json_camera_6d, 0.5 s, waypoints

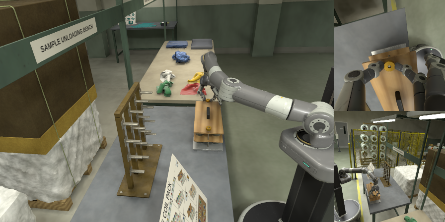R 282 -84 1610, 6 87 50, 91 16 -39, 25, tips 0 -25 175, 30 99 175, 0 23 177, -30 95 176. Base. Camera 902, -5 -87 -50
{"arm": {"position": [0.282, -0.084, 1.610], "rotation": [0.415, -0.474, 0.776, 0.907, 0.156, -0.390], "gripper": 0.025, "thumb": [0.000, -0.025, 0.175], "index": [0.030, 0.099, 0.175], "middle": [0.000, 0.023, 0.177], "ring": [-0.030, 0.095, 0.176]}, "base": [0.000, 0.000, 0.000]}

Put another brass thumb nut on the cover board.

{"arm": {"position": [0.282, -0.083, 1.610], "rotation": [0.926, -0.224, 0.303, 0.373, 0.439, -0.817], "gripper": 0.010, "thumb": [0.000, -0.013, 0.171], "index": [0.030, 0.099, 0.175], "middle": [0.000, 0.004, 0.170], "ring": [-0.030, 0.095, 0.177]}, "base": [0.000, 0.000, 0.000]}
